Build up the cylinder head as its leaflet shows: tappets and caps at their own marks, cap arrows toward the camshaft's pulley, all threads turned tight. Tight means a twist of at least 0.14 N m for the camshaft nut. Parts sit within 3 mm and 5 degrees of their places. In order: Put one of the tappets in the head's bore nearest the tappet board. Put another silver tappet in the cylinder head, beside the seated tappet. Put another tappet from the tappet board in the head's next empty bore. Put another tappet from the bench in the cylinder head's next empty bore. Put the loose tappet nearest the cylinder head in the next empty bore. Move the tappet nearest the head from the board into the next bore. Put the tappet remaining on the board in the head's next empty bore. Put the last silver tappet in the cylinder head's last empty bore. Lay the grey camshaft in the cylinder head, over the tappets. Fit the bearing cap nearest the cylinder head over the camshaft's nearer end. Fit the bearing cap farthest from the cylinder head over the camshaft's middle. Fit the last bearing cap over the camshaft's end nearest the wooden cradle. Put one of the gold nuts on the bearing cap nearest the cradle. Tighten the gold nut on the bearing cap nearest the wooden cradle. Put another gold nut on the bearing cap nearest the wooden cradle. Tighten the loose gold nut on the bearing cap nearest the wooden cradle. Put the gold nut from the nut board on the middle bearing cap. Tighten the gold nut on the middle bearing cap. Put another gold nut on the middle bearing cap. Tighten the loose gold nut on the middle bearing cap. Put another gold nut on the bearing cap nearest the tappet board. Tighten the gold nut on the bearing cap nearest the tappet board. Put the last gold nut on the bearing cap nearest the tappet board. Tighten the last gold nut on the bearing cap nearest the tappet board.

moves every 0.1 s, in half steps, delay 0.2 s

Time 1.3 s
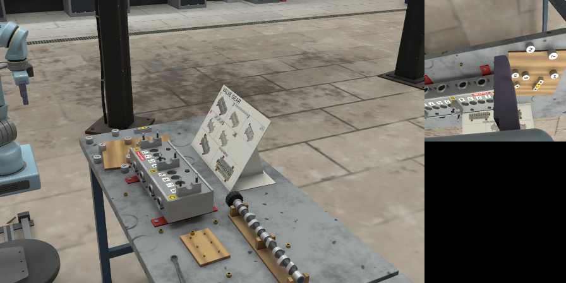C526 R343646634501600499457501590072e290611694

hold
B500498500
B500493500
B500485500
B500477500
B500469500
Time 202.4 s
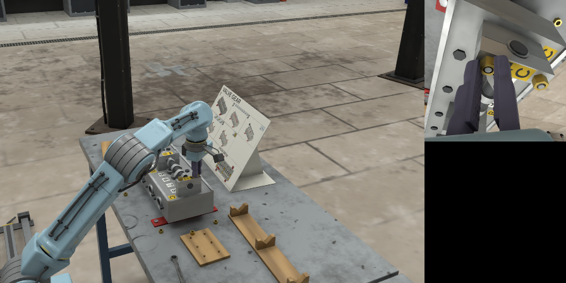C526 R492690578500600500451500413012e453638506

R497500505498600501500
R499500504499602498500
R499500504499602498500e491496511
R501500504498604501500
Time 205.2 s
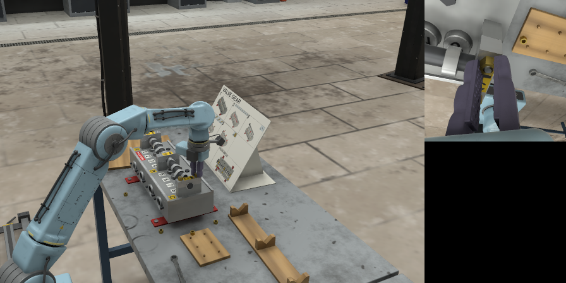C526 R494690578500600500580500439012e435633523

R500500500499526498500
hold
hold
R500500500500502500510
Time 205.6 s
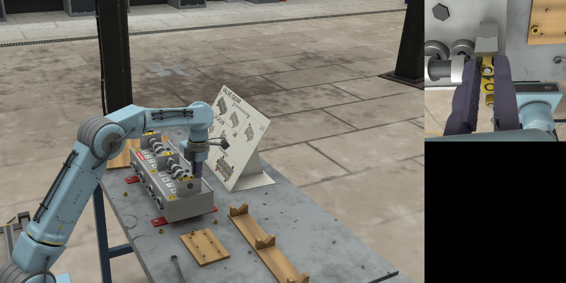C526 R494690578500600500558500419014e434633523

R500500500500502500506
R500500500500500500500
R500500500
R500494500
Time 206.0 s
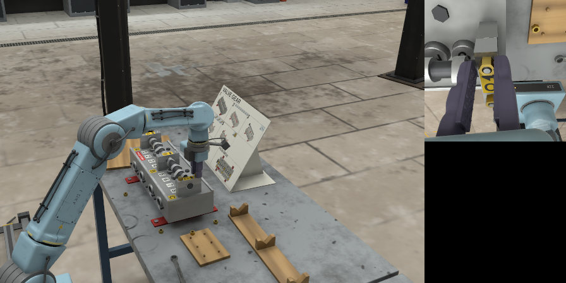C526 R494690578500600500557500418020e434633523

R501476497
R503462495501496502500
R503468489505484503500
R500486481514468504500
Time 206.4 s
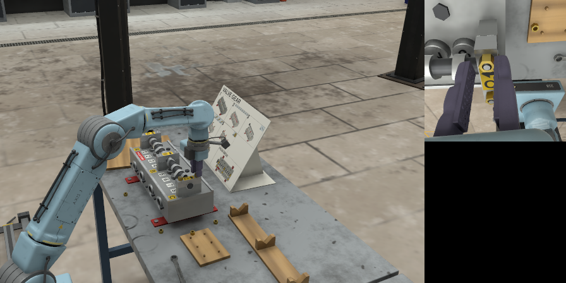C526 R494688577500600500558500418020e434632523

R499498471523450506500
R499512463529436506500
R500536460535428504500
R500560458537428499500
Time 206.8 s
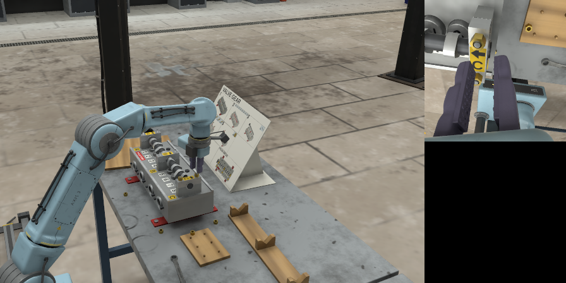C526 R494684573496599509575509435020e434629516

R500580458540428494500
R498590459541430491500
R498592461541436489500e552516438
R498590461540440486500e560524435
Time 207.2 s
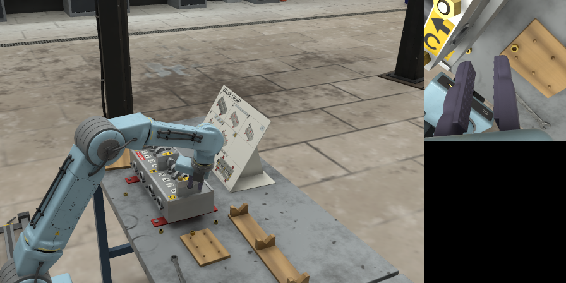C526 R494696564486594531597518487020e438626503

R500574466535450485500
R499558475527462487500
R498530488515480493500
R499510496
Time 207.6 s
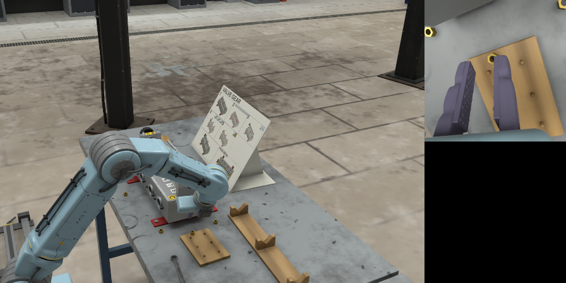C526 R494715557478585549594505534020e450631490

hold
R500500500500500500500
hold
R500502500500502500500
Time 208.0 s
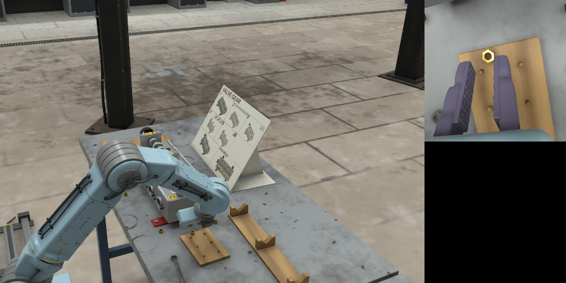C526 R494719555476582552591500542020e453633487

R499512503498514501500
R496522508498526501500
R494526508500528500500
R495526506500524500500
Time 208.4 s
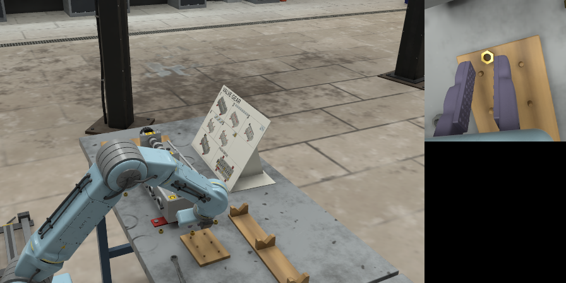C526 R494721555479582553593500536020e453632487

R496526501500514500500
R496524501
R498516501
hold
